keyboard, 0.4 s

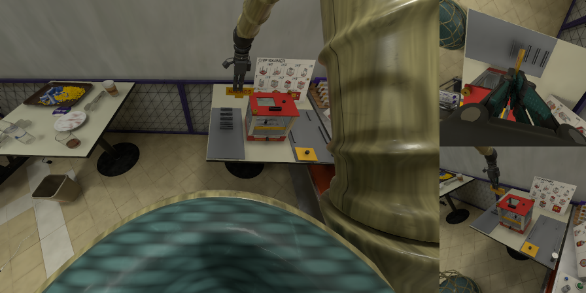R 96 452 714, 0 100 1, 4 -1 100, 3. Base. Camera 766, 0 81 58, 100 0 0

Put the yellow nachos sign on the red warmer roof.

> d78 r40 s36 q1 x3
